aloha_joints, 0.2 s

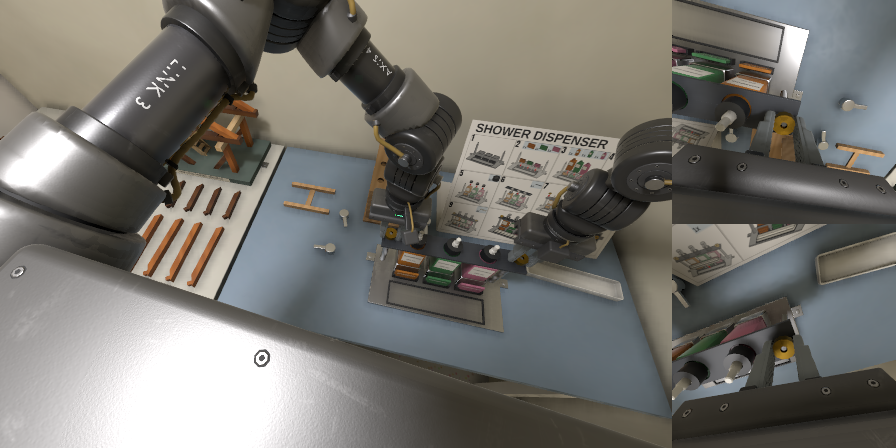R joints 95 42 -111 114 -73 -3 164, 465 -289 142, 0 0 -100, -6 -100 0, 25. L joints 108 -9 -127 101 -48 10 -158, 444 -10 143, 0 0 -100, -6 100 0, 25. Torso joints 796. Base. Camera 116 20 677, 50 15 -85, 29 -96 0
[1.879, -0.157, -2.221, 1.759, -0.834, 0.183, -2.766, 0.23, 1.664, 0.732, -1.930, 1.989, -1.269, -0.052, 2.862, 0.23, 0.796, 0.000, 0.000, 0.000]

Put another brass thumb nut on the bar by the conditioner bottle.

[1.878, -0.157, -2.222, 1.757, -0.834, 0.183, -2.767, 0.32, 1.666, 0.732, -1.930, 1.988, -1.270, -0.050, 2.862, 0.32, 0.796, 0.000, 0.000, 0.000]
